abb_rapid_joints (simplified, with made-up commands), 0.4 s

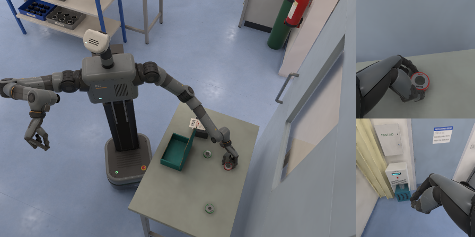R joints 4 94 30 139 71 -87 119, 499 -306 578, 52 36 -77, 56 -83 -1, 0, tips 15 37 123, 24 48 124, 6 44 69, -13 41 61. L joints 1 48 -1 54 65 -21 40, 493 669 13, 49 -34 -80, -47 -88 8, 32, tips 17 -13 124, 26 -79 125, 6 -44 74, -13 -40 66. Torso joints 829. Base. Camera 1178 103 1712, -54 15 -83, 20 98 5
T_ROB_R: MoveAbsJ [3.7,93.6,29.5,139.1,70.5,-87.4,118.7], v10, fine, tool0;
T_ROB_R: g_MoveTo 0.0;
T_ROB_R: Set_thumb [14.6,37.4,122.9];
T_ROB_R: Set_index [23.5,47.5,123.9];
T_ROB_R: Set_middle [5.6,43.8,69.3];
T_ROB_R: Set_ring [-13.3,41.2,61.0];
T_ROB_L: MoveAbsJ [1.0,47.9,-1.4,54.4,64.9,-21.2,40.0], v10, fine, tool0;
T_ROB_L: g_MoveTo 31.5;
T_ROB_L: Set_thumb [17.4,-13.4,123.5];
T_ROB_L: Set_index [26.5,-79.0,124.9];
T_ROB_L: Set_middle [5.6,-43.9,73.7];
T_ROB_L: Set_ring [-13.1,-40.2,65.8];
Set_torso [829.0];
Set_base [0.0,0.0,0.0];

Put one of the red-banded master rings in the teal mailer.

T_ROB_R: MoveAbsJ [3.6,93.3,29.8,139.2,70.5,-87.6,118.5], v10, fine, tool0;
T_ROB_R: Set_thumb [15.6,40.4,122.0];
T_ROB_R: Set_index [23.6,49.1,123.5];
T_ROB_R: Set_middle [5.6,43.8,69.2];
T_ROB_R: Set_ring [-13.2,41.2,61.3];
T_ROB_L: MoveAbsJ [-1.1,48.4,-0.3,57.7,62.6,-22.0,43.0], v40, fine, tool0;
T_ROB_L: g_MoveTo 14.6;
T_ROB_L: Set_thumb [19.2,-41.9,117.5];
T_ROB_L: Set_index [24.4,-52.9,118.7];
T_ROB_L: Set_middle [5.6,-43.9,69.6];
T_ROB_L: Set_ring [-13.2,-40.2,61.7];
Set_base [-0.1,0.0,0.0];
